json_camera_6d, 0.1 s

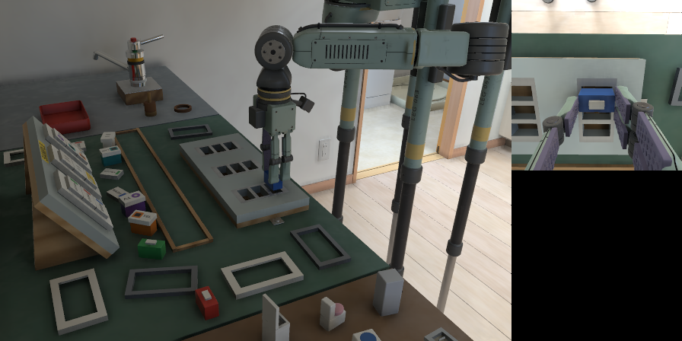R 35 -5 1002, 0 88 47, 43 42 -80, 42. Base. Camera 540, 0 -88 -47
{"arm": {"position": [0.035, -0.005, 1.002], "rotation": [0.903, -0.205, 0.378, 0.430, 0.423, -0.798], "gripper": 0.042}, "base": [0.000, 0.000, 0.000]}

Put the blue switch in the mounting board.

{"arm": {"position": [0.035, -0.002, 1.002], "rotation": [0.903, -0.205, 0.379, 0.431, 0.422, -0.798], "gripper": 0.030}, "base": [0.000, 0.000, 0.000]}
